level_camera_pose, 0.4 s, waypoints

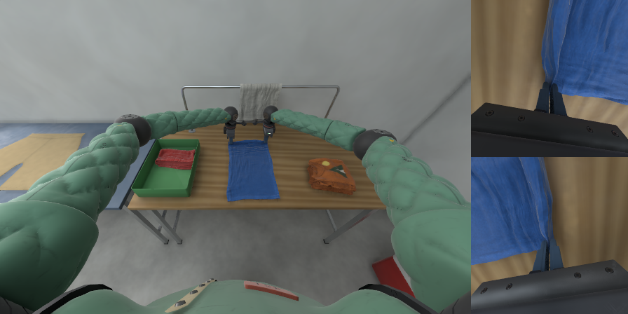R 201 693 802, -1 100 1, -1 -1 100, 4. L -30 694 793, 0 100 1, 1 1 -100, 4. Base. Head 0 46. Camera 729, 0 73 69, 100 0 0
R550673451499600501499499600004 L493673448500600501501501400004 B500500500 E500500

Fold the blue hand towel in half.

R550663443499600500499500600004 L493663441499600499501499400004 B500501500
